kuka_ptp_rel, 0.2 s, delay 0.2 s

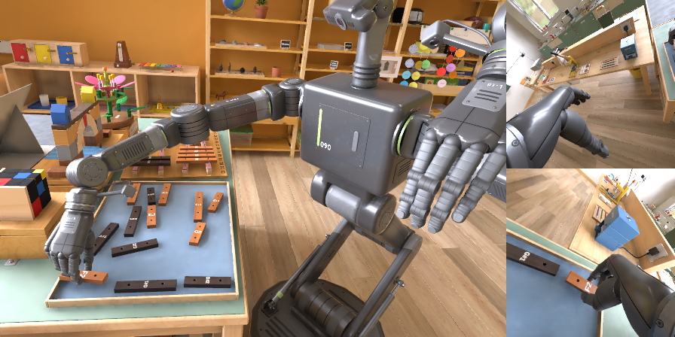R joints 85 21 -85 34 108 -51 -42, 711 -183 39, -1 0 -100, 70 71 0, 10, tips 15 29 125, 15 64 126, 7 43 70, -10 40 62, -21 39 56. L joints 98 65 -37 112 83 -113 38, 417 343 402, 0 0 -100, -100 0 0, 96, tips 15 12 123, 21 -106 124, 4 -106 125, -13 -107 122, -28 -104 102. Torso joints 214. Base. Camera 804 450 586, -60 -67 -44, -76 65 7

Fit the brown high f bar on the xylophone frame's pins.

R: PTP_REL {A1 4.28, A2 6.80, A3 -4.68, A4 12.25, A5 -7.91, A6 2.70, A7 18.38}
R: GRIP(0.0)
L: PTP_REL {A1 -0.06, A2 0.01, A3 -0.02, A4 -0.06, A5 -0.04, A6 0.07, A7 -0.07}
